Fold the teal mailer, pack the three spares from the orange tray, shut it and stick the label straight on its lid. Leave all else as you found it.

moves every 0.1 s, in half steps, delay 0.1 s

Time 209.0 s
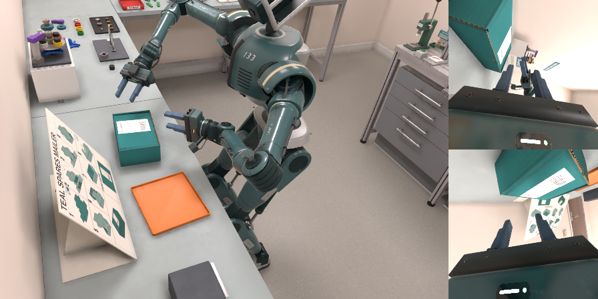C539 R422692546466549420592502462049e466638655 L465690514408508538490401497040e539662426

done
